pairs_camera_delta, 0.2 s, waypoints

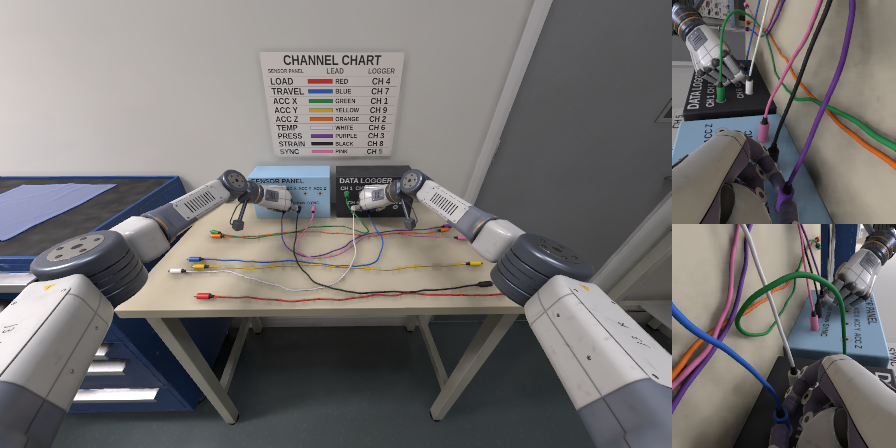R 110 -53 790, -3 17 98, -100 2 -3, 2, tips 20 34 106, 19 58 108, 6 45 63, -10 43 56, -22 42 51. L -178 -51 787, 1 17 98, -100 -1 1, 3, tips 20 -34 106, 18 -58 108, 7 -45 63, -10 -43 56, -22 -42 51. Base. Head 0 34. Camera 433, 0 -83 -55

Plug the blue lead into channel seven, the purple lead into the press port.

R: position x=+3 y=-2 z=+10 rotation rx=+0.0 ry=+0.3 rz=+0.2 grip=-2 thumb thumb_x=+0 thumb_y=+18 thumb_z=-11 index index_x=+3 index_y=-19 index_z=-11 middle middle_x=+0 middle_y=+0 middle_z=+0 ring ring_x=+0 ring_y=+0 ring_z=+0 little little_x=+0 little_y=+0 little_z=+0 | L: position x=-3 y=-1 z=+10 rotation rx=+0.0 ry=-0.4 rz=-0.2 grip=-3 thumb thumb_x=+0 thumb_y=-19 thumb_z=-11 index index_x=+4 index_y=+19 index_z=-12 middle middle_x=+0 middle_y=+0 middle_z=+0 ring ring_x=+0 ring_y=+0 ring_z=+0 little little_x=+0 little_y=+0 little_z=+0 | base forward=+0 left=+0 turn_left=+0.0 | head pan=+0.2 tilt=+0.1
